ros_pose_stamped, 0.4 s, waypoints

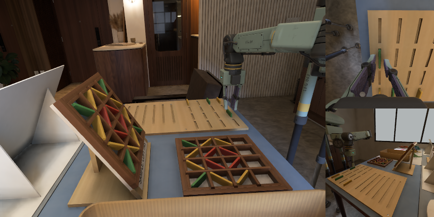R 500 -176 44, 0 0 -100, 95 -31 0, 21. Base. Camera 1001 452 354, -28 -88 -38, -94 33 -5
pose: {position: {x: 0.4999, y: -0.1764, z: 0.0443}, orientation: {x: -0.809, y: -0.587, z: -0.001, w: 0.001}}
gripper: {position: 0.0211}
base: {forward: 0.0000, left: 0.0000, turn_left: 0.000}

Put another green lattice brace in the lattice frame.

pose: {position: {x: 0.4997, y: -0.1758, z: 0.0242}, orientation: {x: -0.809, y: -0.587, z: -0.001, w: 0.001}}
gripper: {position: 0.0002}
base: {forward: 0.0002, left: -0.0001, turn_left: 0.000}
